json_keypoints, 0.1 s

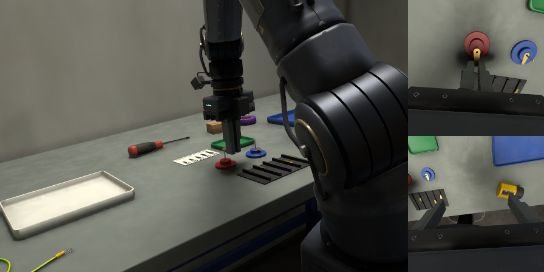R 469 -176 234, 0 0 -100, 0 -100 0, 110. L 453 94 47, 0 0 -100, 15 -99 0, 7. Camera -192 552 288, 83 -50 -25, -54 -84 -11
{"right": {"points": [469.2, -175.8, 353.7, 469.0, -110.8, 233.7, 469.0, -240.8, 233.7]}, "left": {"points": [452.8, 94.3, 167.1, 455.0, 80.9, 47.1, 451.1, 107.3, 47.1]}}

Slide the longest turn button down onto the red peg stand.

{"right": {"points": [469.1, -175.7, 353.7, 469.0, -110.8, 233.7, 469.0, -240.8, 233.8]}, "left": {"points": [452.8, 94.4, 164.4, 455.0, 80.3, 44.5, 450.9, 108.0, 44.4]}}
